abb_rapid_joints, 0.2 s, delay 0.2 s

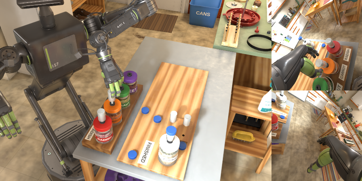R joints 53 83 -12 128 87 -98 39, 359 -352 281, 0 0 -100, 100 0 0, 96, tips 15 -12 123, 21 106 124, 4 106 125, -13 107 122, -28 104 102. L joints 123 32 -102 124 80 -75 85, 408 51 222, -1 3 -100, -98 18 1, 49, tips 15 -14 124, 24 -78 125, 6 -79 125, -10 -41 65, -22 -40 58. Torso joints 376. Base. Camera 1112 -414 991, -56 48 -68, 65 76 0
T_ROB_R: MoveAbsJ [53.2,82.7,-11.8,127.5,87.2,-97.9,39.1], vmax, fine, tool0;
T_ROB_R: g_MoveTo 96.0;
T_ROB_R: Set_thumb [14.9,-12.0,123.1];
T_ROB_R: Set_index [21.1,105.6,124.2];
T_ROB_R: Set_middle [3.9,106.3,125.3];
T_ROB_R: Set_ring [-12.5,106.7,121.6];
T_ROB_R: Set_little [-28.2,104.4,102.2];
T_ROB_L: MoveAbsJ [123.2,31.6,-102.4,124.5,79.7,-75.1,84.9], vmax, fine, tool0;
T_ROB_L: g_MoveTo 49.4;
T_ROB_L: Set_thumb [14.6,-14.3,124.0];
T_ROB_L: Set_index [24.3,-78.5,125.0];
T_ROB_L: Set_middle [5.8,-79.1,125.4];
T_ROB_L: Set_ring [-9.7,-40.6,65.1];
T_ROB_L: Set_little [-21.6,-39.6,57.9];
Set_torso [375.6];
Set_base [0.0,0.0,0.0];

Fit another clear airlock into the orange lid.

T_ROB_R: MoveAbsJ [52.9,82.9,-11.7,127.7,87.2,-97.6,39.2], vmax, fine, tool0;
T_ROB_L: MoveAbsJ [126.3,32.9,-100.8,126.7,83.2,-76.3,85.3], vmax, fine, tool0;
T_ROB_L: Set_thumb [14.7,-14.4,124.0];
T_ROB_L: Set_index [24.2,-78.6,124.9];
T_ROB_L: Set_middle [5.8,-79.1,125.3];
T_ROB_L: Set_ring [-9.7,-40.6,65.6];
T_ROB_L: Set_little [-21.6,-39.6,58.9];
Set_base [-0.1,-0.1,0.0];
